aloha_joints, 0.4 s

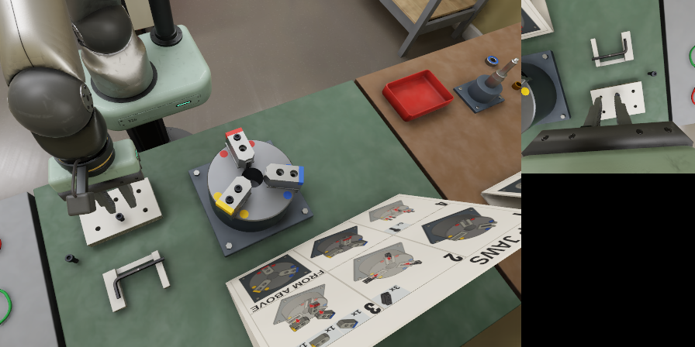R joints -14 3 -27 123 3 45 -9, 440 -83 106, 16 -2 -99, -11 -99 0, 22. Torso joints 430. Base. Camera 692 3 618, -36 27 -89, 45 89 9
[-0.245, 0.061, -0.472, 2.144, 0.061, 0.783, -0.151, 0.20, 0.430, 0.000, 0.000, 0.000]

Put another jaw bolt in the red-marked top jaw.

[-0.165, 0.227, -0.476, 2.098, 0.142, 0.846, -0.381, 0.20, 0.430, 0.000, 0.000, 0.000]
